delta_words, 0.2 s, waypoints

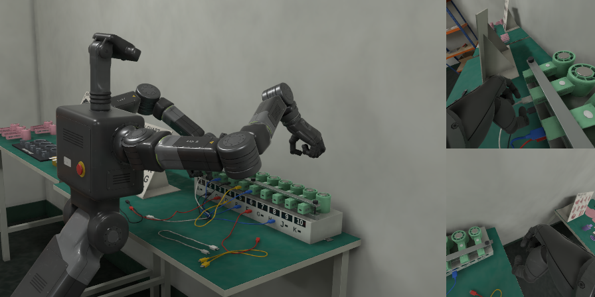R 257 453 1691, -5 96 29, 98 11 -19, 11, tips 18 28 107, 18 65 108, 7 44 74, -10 40 66, -21 40 60. L -64 680 2180, 26 94 24, 67 1 -74, 11, tips 18 -29 107, 17 -65 108, 6 -44 71, -10 -41 63, -21 -40 56. Base. Camera 776, 0 25 97, 100 -1 0

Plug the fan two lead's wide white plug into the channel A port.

R left 1 cw 1 close 1t500500500i500500500m500500500r500501499l500500499 L left 2 up 1 near 3 cw 4 open 3t500501499i500499500m500500502r500500502l500500501 B499500500
